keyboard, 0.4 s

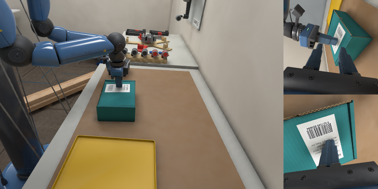R -86 414 742, 1 97 26, 2 -26 97, 0. L -144 363 849, 29 26 -92, -8 97 24, 40. Base. Camera 512, 3 53 85, 100 -5 0

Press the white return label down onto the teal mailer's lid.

R> a19 r16 s1
